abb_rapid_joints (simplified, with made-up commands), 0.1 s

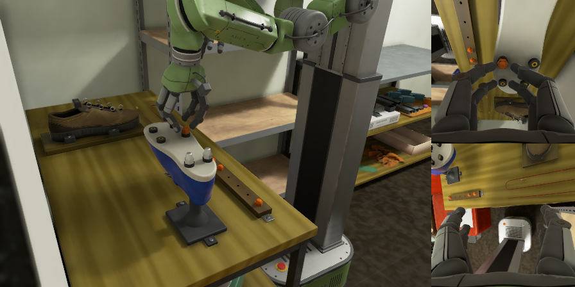R joints 15 -31 25 140 143 152 -149, 344 -163 268, 37 32 -87, 0 -94 -34, 126, tips 18 -74 147, 18 74 147, -18 74 147, -18 -74 147. L joints 4 11 47 50 140 135 -47, 582 186 200, 2 -17 -99, 100 8 1, 23, tips 18 20 146, 18 -20 147, -18 -18 146, -18 18 146. Torso joints 830. Base. Camera 872 878 538, -43 -77 -47, -88 47 2
T_ROB_R: MoveAbsJ [15.1,-31.1,25.0,140.3,142.9,151.7,-149.2], v10, fine, tool0;
T_ROB_R: g_MoveTo 126.1;
T_ROB_R: Set_thumb [18.4,-73.8,146.7];
T_ROB_R: Set_index [18.4,73.6,146.7];
T_ROB_R: Set_middle [-18.4,73.6,146.7];
T_ROB_R: Set_ring [-18.4,-73.6,146.7];
T_ROB_L: MoveAbsJ [3.6,10.8,47.1,49.6,139.7,135.2,-46.7], v10, fine, tool0;
T_ROB_L: g_MoveTo 23.3;
T_ROB_L: Set_thumb [18.4,19.5,146.3];
T_ROB_L: Set_index [18.4,-19.8,146.7];
T_ROB_L: Set_middle [-18.4,-18.3,146.3];
T_ROB_L: Set_ring [-18.4,18.2,146.0];
Set_torso [829.7];
Set_base [0.0,0.0,0.0];

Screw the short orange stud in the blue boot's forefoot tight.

T_ROB_L: MoveAbsJ [3.3,10.0,42.4,57.8,140.5,132.2,-15.6], v400, fine, tool0;
T_ROB_L: g_MoveTo 23.0;
T_ROB_L: Set_thumb [18.3,19.5,146.1];
T_ROB_L: Set_index [18.4,-19.5,147.2];
T_ROB_L: Set_middle [-18.4,-19.6,146.3];
T_ROB_L: Set_ring [-18.4,19.2,147.0];
